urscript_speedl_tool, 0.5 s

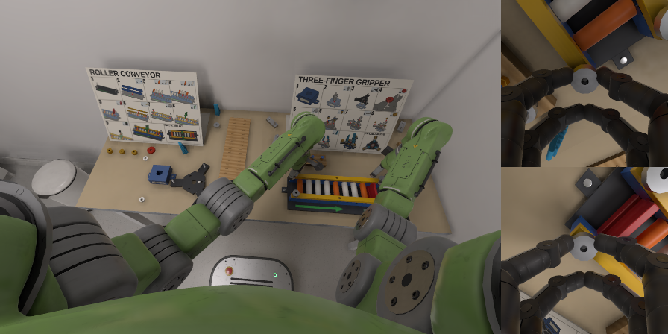R 475 722 348, 0 100 -1, -75 0 -66, 15, tips 19 -16 145, 18 16 146, -18 5 142, -18 -5 142. L 154 723 371, 0 100 0, -66 0 -75, 16, tips 19 16 146, 18 -16 146, -18 -5 142, -18 5 142. Base. Camera 800, 0 88 47, 100 0 0

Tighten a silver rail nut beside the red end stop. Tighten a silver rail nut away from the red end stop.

speedl(in_tool([0.019, -0.032, 0.001, 0.00, 0.00, 2.24]), a=5) # right
rq_move(254) # right
set_thumb([0.000, 0.000, 0.000]) # right
set_index([0.000, 0.000, 0.000]) # right
set_middle([0.000, 0.000, 0.000]) # right
set_ring([0.000, 0.000, 0.000]) # right
speedl(in_tool([0.017, -0.030, 0.000, -0.01, 0.00, 2.09]), a=5) # left
rq_move(252) # left
set_thumb([0.000, 0.000, 0.000]) # left
set_index([0.000, 0.000, 0.000]) # left
set_middle([0.000, -0.002, 0.001]) # left
set_ring([0.000, 0.003, 0.003]) # left
set_base([0.000, 0.000, 0.002])
